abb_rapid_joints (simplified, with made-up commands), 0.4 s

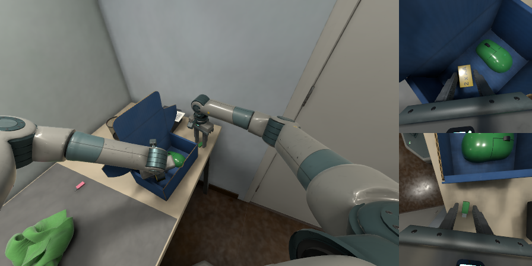R joints 60 30 -68 75 -116 89 -78, 695 -231 20, 0 0 -100, 88 48 0, 43. L joints 85 12 -120 108 -130 72 118, 577 18 26, 41 5 -91, 12 -99 0, 50. Torso joints 881. Base. Camera 135 -28 694, 67 -23 -71, -33 -94 0
T_ROB_R: MoveAbsJ [60.5,29.6,-67.8,74.6,-116.3,89.0,-78.5], v10, fine, tool0;
T_ROB_R: g_MoveTo 43.1;
T_ROB_L: MoveAbsJ [85.2,11.8,-120.3,107.8,-130.0,71.9,117.5], v10, fine, tool0;
T_ROB_L: g_MoveTo 49.8;
Set_torso [881.1];
Set_base [0.0,0.0,0.0];

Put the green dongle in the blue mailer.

T_ROB_R: MoveAbsJ [60.0,29.5,-68.0,74.0,-116.7,88.0,-78.8], v20, fine, tool0;
Set_base [0.0,-0.2,0.0];
